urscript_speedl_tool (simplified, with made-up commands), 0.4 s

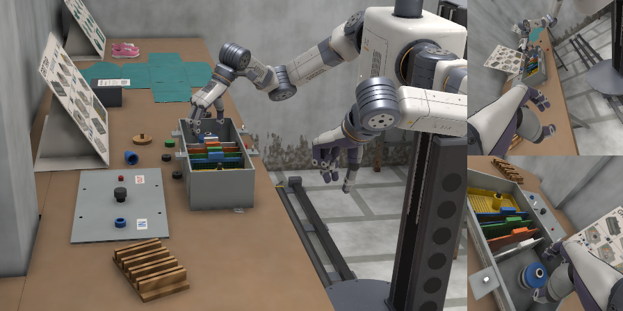R -59 652 1670, -1 100 1, -78 0 -63, 67, tips 15 6 125, 24 88 126, 6 88 125, -10 40 66, -21 39 59. L 221 532 1100, -1 100 0, 43 0 -90, 35, tips 15 -22 125, 24 -71 125, 6 -72 126, -10 -40 66, -21 -39 59. Base. Camera 752, 1 40 92, 100 -3 0

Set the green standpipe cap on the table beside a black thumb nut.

right: speedl(in_tool([-0.121, 0.021, -0.107, -0.01, 0.02, -0.20]), a=5)
right: rq_move(76)
right: set_thumb([0.000, 0.000, 0.000])
right: set_index([0.000, 0.000, 0.000])
right: set_middle([0.000, 0.000, 0.000])
right: set_ring([0.000, 0.000, 0.000])
right: set_little([0.000, 0.000, 0.000])
left: speedl(in_tool([0.000, 0.000, 0.000, 0.00, 0.00, 0.00]), a=5)
left: rq_move(163)
left: set_thumb([0.000, 0.000, 0.000])
left: set_index([0.000, 0.000, 0.000])
left: set_middle([0.000, 0.000, 0.000])
left: set_ring([0.000, 0.000, 0.000])
left: set_little([0.000, 0.000, 0.000])
set_base([0.000, 0.000, 0.000])
